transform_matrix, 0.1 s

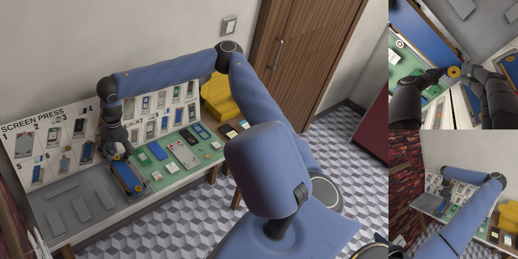R 770 -30 62, -1 0 -100, 77 64 -1, 36, tips 0 -31 177, 15 28 178, -15 26 178. Base. Camera -37 348 1057, 51 -52 -69, -64 -76 9
matrix: -0.641 0.767 -0.007 0.770 0.767 0.641 0.000 -0.030 0.005 -0.005 -1.000 0.062; gripper: 0.036; thumb: 0.000 -0.031 0.177; index: 0.015 0.028 0.178; middle: -0.015 0.026 0.178
base: 0.000 0.000 0.000

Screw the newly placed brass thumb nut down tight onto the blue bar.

matrix: -0.715 0.699 0.001 0.769 0.699 0.715 0.001 -0.030 0.000 0.001 -1.000 0.063; gripper: 0.032; thumb: 0.000 -0.028 0.177; index: 0.015 0.027 0.178
base: 0.000 0.000 0.001
